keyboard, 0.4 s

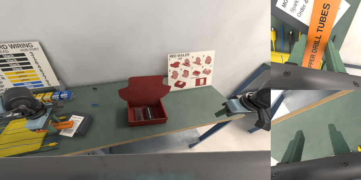R 429 411 244, -1 98 21, -100 -1 -3, 45. L -400 464 211, -1 100 0, 17 1 -99, 33. Base. Head -1 45. Camera 589, 0 71 71, 100 0 0

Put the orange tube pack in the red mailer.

L> d107 f1 w29 e1 x10
